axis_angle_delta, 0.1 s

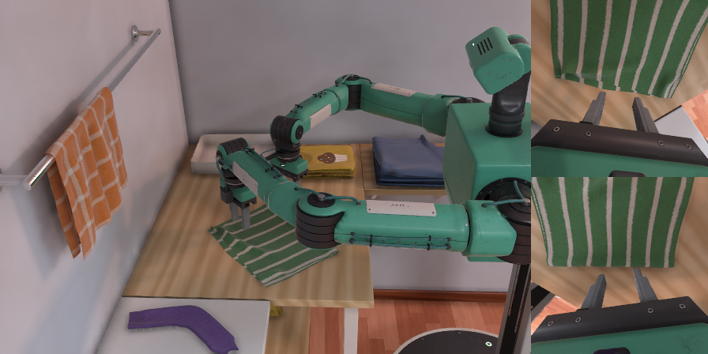R 571 -182 898, 0 0 -100, 78 -63 0, 46. L 698 -42 900, 0 0 -100, -64 77 0, 45. Base. Camera 458 1233 1807, 11 -85 -51, -99 -9 -6

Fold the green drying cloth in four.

right position: -1.8 1.0 0.1; rotation: 0.01 0.01 -1.00 9.0
left position: 0.2 -0.4 0.1; rotation: -0.52 -0.47 -0.72 0.1
base: 0.0 0.0 0.0
